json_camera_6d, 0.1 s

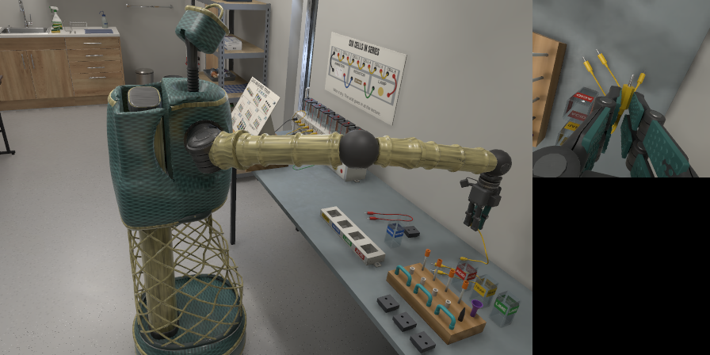R 718 155 1402, -6 88 48, 90 -16 41, 12. Base. Camera 957, 5 -88 -46
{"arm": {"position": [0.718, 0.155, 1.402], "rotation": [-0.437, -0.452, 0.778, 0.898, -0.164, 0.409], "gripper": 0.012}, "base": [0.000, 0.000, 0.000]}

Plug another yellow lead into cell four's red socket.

{"arm": {"position": [0.721, 0.114, 1.381], "rotation": [-0.436, -0.463, 0.772, 0.898, -0.160, 0.411], "gripper": 0.000}, "base": [0.000, 0.000, 0.000]}
